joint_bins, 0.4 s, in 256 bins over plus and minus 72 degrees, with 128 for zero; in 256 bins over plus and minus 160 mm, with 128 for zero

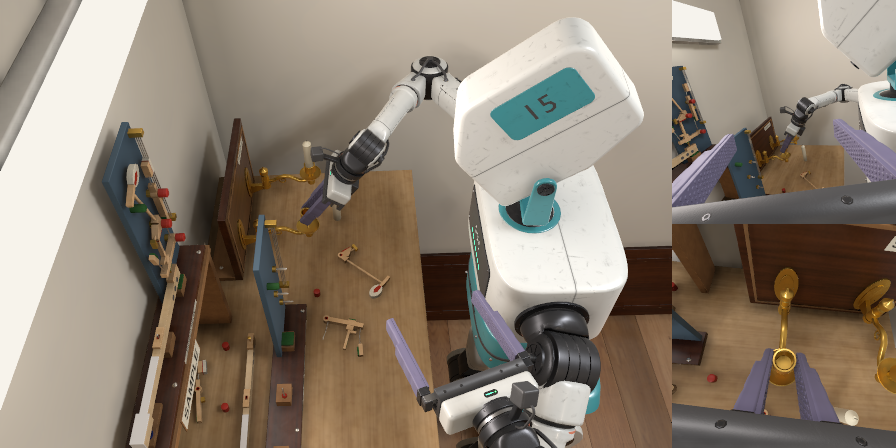R joints 76 66 -75 130 -124 82 67, 486 -266 149, 56 -3 -83, -5 -100 0, 28. L joints 21 48 55 136 -44 84 -2, 245 212 466, 36 -93 -7, -93 -36 -5, 128. Torso joints 389. Base. Camera 338 705 1275, 5 -64 -77, -100 -1 -6

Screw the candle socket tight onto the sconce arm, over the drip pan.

125 128 126 128 124 125 129 0 128 128 128 128 128 128 128 255 128 128 128 128
